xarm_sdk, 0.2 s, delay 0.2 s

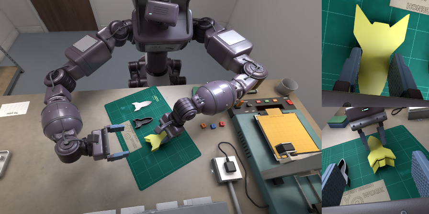R 808 -213 130, -16 96 -21, 99 17 0, 94. L 772 -57 51, 21 -48 -85, -92 -40 -1, 40. Camera 1021 -121 682, -53 10 -84, 12 99 4
right.set_servo_cartesian([807.9, -212.7, 130.1, 179.5, -78.0, 100.0])
right.set_gripper_position(847)
left.set_servo_cartesian([771.7, -57.1, 51.4, -179.7, -31.5, -66.7])
left.set_gripper_position(358)

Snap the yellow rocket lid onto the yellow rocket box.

right.set_servo_cartesian([808.0, -212.7, 129.9, 179.6, -78.0, 99.9])
left.set_servo_cartesian([771.6, -56.1, 47.2, -179.4, -28.3, -66.9])
left.set_gripper_position(5)
